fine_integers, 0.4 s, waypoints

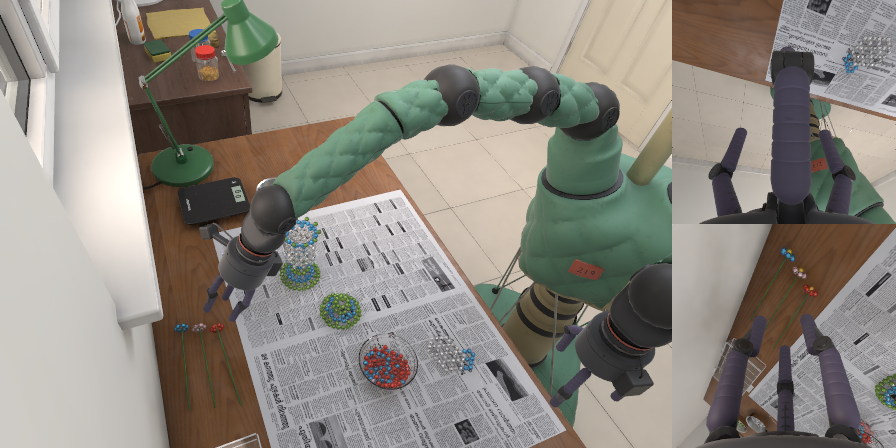R 640 -701 137, 32 -31 -90, -91 -35 -21, 43. L 554 -101 203, 0 0 -100, 0 -100 0, 102. Camera 1004 -364 881, -64 -23 -74, -40 92 6
64029,-70067,13733,24311,-17589,6921,4280,55435,-10077,20263,-31404,-13,14,10200

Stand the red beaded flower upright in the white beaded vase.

64101,-70064,9975,24317,-17588,6911,4278,55432,-10127,16552,-31406,-7,16,10200
